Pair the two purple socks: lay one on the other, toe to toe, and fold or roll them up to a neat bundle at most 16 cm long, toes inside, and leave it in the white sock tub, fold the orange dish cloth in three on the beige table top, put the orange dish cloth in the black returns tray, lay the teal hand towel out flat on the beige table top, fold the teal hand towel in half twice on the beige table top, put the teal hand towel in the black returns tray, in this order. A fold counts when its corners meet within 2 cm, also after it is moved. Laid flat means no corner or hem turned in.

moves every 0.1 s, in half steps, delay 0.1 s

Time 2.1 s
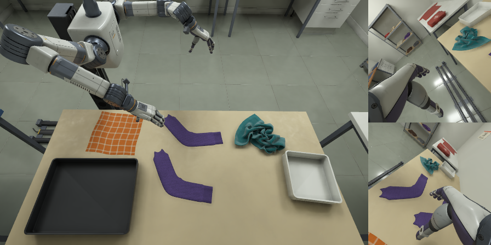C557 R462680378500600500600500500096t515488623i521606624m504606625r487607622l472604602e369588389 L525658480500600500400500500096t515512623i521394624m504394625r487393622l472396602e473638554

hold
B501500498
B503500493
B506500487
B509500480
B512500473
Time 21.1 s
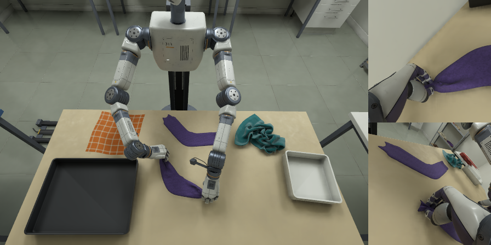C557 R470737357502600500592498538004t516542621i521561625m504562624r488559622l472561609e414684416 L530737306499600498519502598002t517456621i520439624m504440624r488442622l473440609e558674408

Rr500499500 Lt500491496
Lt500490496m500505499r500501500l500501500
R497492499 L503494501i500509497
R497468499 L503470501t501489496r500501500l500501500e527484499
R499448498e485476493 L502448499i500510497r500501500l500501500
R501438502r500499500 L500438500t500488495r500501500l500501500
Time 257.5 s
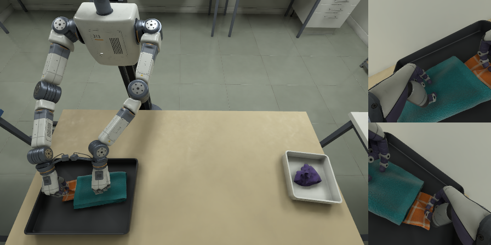C557 R357736309514599497513495401000t516539621i518553623m507544568r490540561l479540555e331674413 L400731312483598494484504599012t515473623i516436624m506457573r490459565l479461558e447665409

Rt501512496i501488495m500500497r500501497l500501498 Lt500497500i500503500m500500497r500500497l500500498
R500498500498500501500t501513496i501488495m500500497l500501498 Li499500500m500500497r500500497l500500498
R501490496496500499500i502487495l500501498 Lt499501501i499499501m500500497r500500497l500500498
R502484493493500498500m500501498r499501499 Li499498501r499499498l500499498
R501480491491500499500t502514495i502486494l500501499 Lm501500500r499499500l500499500
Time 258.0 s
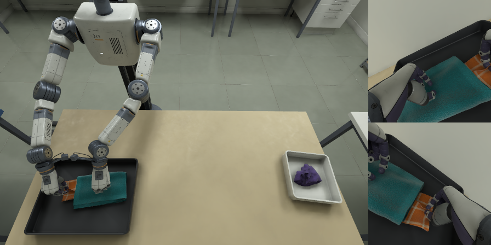C557 R358734309515599495514493401000t515540622i518552624m507544563r490541557l478541552e329674414 L400731312483598494484504599006t515469624i516439624m506457568r490460560l479460554e447665409

R500486494i501486494r500501499 Lm500500502r500499502l500500502
R501492496496500499500r500501499 Lm500500503r500500503
R501498497r500502499 Lt500501500l501501502
Rt503514495i502486494 Lm500500502r500500502
Lm500500502l500500501
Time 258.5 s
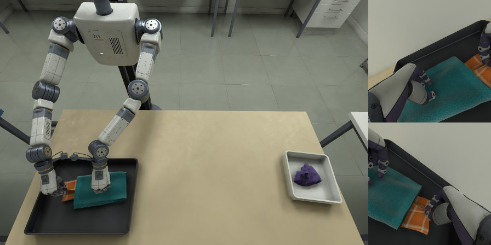C557 R358732308515598491514489402000t514541622i517551624m507545563r490543556l478542551e328674415 L400731312483598494484504599007t515469624i516438625m506457571r490459563l479461557e447665409

Ll500500501
Lr500500501
Rt503515494i503485493 Lt500501500m500500501
L501498502l500500501
Lr500500501
L500500500
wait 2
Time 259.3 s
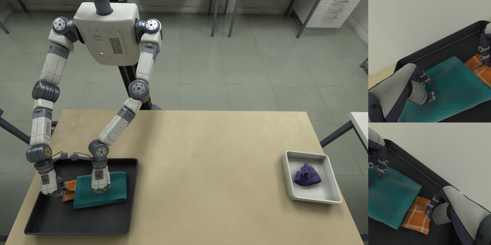C557 R358732308515598491514489402000t514541622i517551624m507545563r490543556l478542551e328674415 L400731312483598494484504599008t515470624i516438625m506457573r490459565l478461559e448665409

R500496489491500499500
R504494480482500498500 L500498500
R504496475478500497500
R504502475478500497500
R502508474478500497500
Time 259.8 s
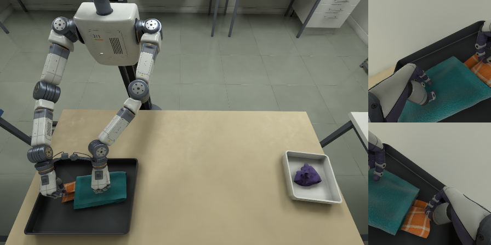C557 R358731304517597481514479403000t514541622i517551624m507545563r490543556l478542551e328675415 L400730312483598494484504599008t515470624i516438625m506457573r490459565l478460559e448665408

R502510476480500496500
R501508485487502498500
hold
hold
hold
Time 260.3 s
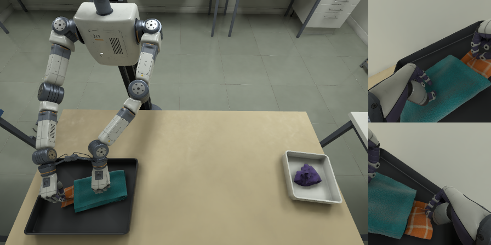C557 R359733299518593468512466407000t514541622i517550624m507545563r490543556l478542551e332677415 L400730312483598494484504599008t515470624i516438625m506457573r490459565l478460559e448665408

R500500500
hold
R500498500
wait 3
L500492500t500501500i500499500m500500501
L500486500t500503501i500496501
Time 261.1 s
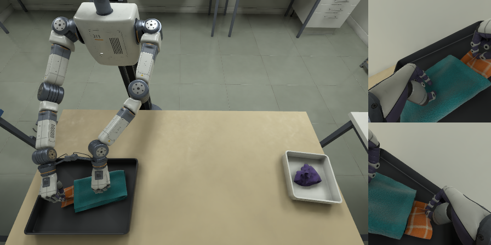C557 R359733299518593468512466407000t514541622i517550624m507545563r490543556l478542551e332677415 L400730312483598494484504599008t515470624i516438625m506457573r490459565l478460559e448665408

L500482500t500507501i500492501r500500501l501500501
L501484502t500506500m500499501
L501488502500498500500t500508500i500491500
L499494503502496499500t500503500i500497500
L498498505502494499500t500506500i499494500
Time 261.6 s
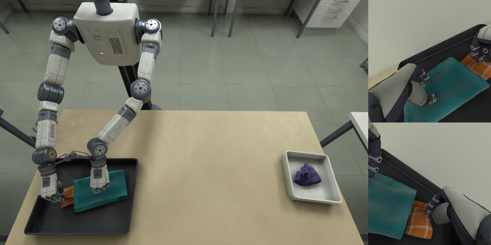C557 R359733299518593468512466407000t513541622i517550624m507545563r490543556l478542551e332677415 L400727313483598493483504598020t515477624i516429626m507456574r490459566l479461560e451663408

L496500508502494499500
L498502507500494500500t500507500i500494500
L499502504502494499500t500504500
L499502504502494499500t500506500i500495500
L498502505502494499500i500496500
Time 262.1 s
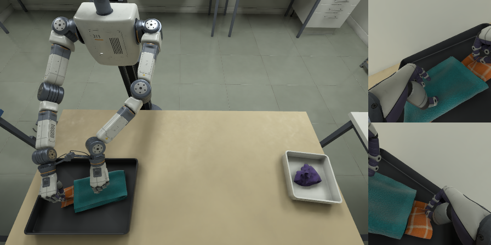C557 R359733299518593468512466407000t513541622i517550624m507545563r490543556l478542551e332677415 L400727314483598494478502597032t515485625i515421626m507456574r490459566l479461560e450663408

L498508507500494500500t500505500i500495500
L498512507500496500500
L499524504
L500530500
L500524500
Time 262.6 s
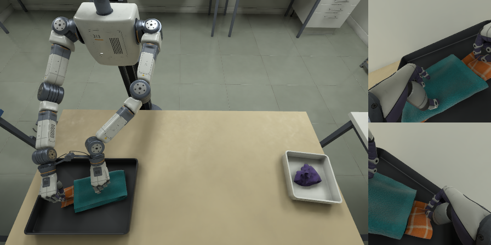C557 R359732299518593468512466407000t513541622i517550624m507545563r490543556l478542551e332677415 L399729315484598494474502597040t515491625i515415626m507456574r490459566l479461560e449665408

Lt500501500
L500504500500504500500
R501500502500502500500 L500502500500508500500i500499499
R499502503500504500500 L501502502500510500500t499502500
R497502503 L499502503500510500500
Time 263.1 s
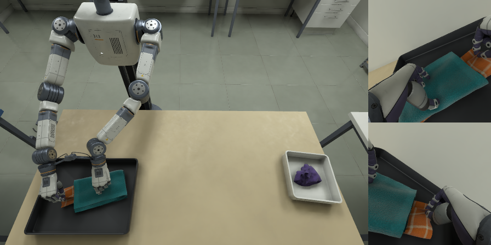C557 R359732299518593468512466407000t513541622i517550624m507545563r490543556l478542551e332677415 L399732315484598494476502597040t516491624i515415626m507456574r490459566l479461560e448666409

R497500503500502500500 L501504502500510500500
R497500503500504500500 L501502502500510500500
L501502502500510500500t498502500
R499500503500504500500 L501502502500512500500
R499500503 L500502500500512500500
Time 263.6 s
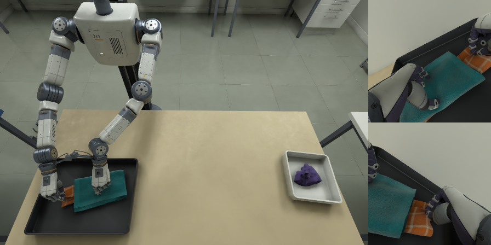C557 R358733300517593468509466406000t514541622i517550624m507545563r490543556l478542551e330679417 L399732316483598496486502599041t516491625i515414625m507456574r490459566l479461560e452666409

R499500503500504500500 L502502499500510500500
R499500503 Li499501501
L500502500500502500500t497502499
hold
L500502500
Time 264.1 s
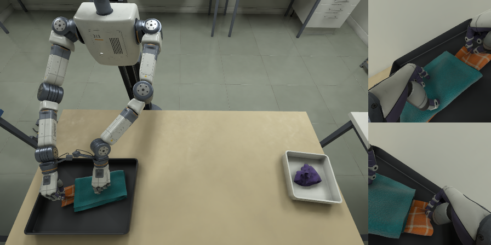C557 R358733301516593467507466406000t514541622i517550624m507545563r490543556l478542551e329680417 L399732316483598497492501600041t516492624i514415626m507456574r490459566l479461560e452667409

Lt500497500i501502500
R501500497497498499500 L502502499500496500500t500491501i501507500m500500497r500500498l500500498
R502500495496494499500 L500502500500490500500t500490500i501508499r500500497
R504500494496494499500 L499500498500486500500t500493500i501506499m500500497l500500497
R504500494497494499500 L499500498500486500500t500495500i500504500m500500497r500500497
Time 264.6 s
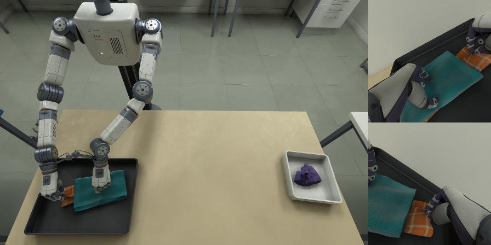C557 R358732300517592466509464407000t514541622i517550624m507545563r490543556l478542551e329680417 L399732316483598496487501599032t515486624i515421625m507456572r490459564l479460558e452667409

R504500494497494499500 L499502498500488500500m500500497r500500497l500500498
R502498493496494499500 L499502498500488500500r500499498l500499498
R502498495496494499500 L499502498500486500500l500500499
R502500495496494499500 L499502498500486500500m500500501r500500501l500500501
R502500495496496499500 L501502497499486498500m500500502r500501502
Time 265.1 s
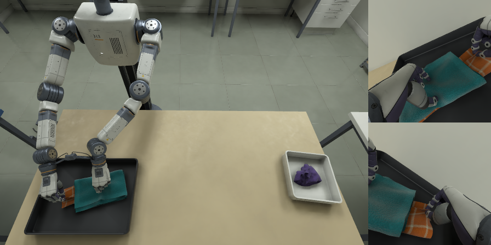C557 R359732298520591464514461409000t513541622i517550624m507545563r490543556l478542551e331678416 L399732316483598494474501597029t514484624i515423626m507456569r490459561l478460555e447666409

R502500493496496501500i502486494 L501502497499488498500m500500503r500501502l500500502
R502500493t503510496i501491496m500500502r500499502l500499501 L499502498500492500500r500500502
R502500495t502501500i499501500m500498507r500499504l500499502
R503500497498500501500t500495502i496508502m500499507r500497507l501498507 Lm500500501l501501501
R501500496496502501500t502491502i498511502m500500506r500498507 Lr500500501
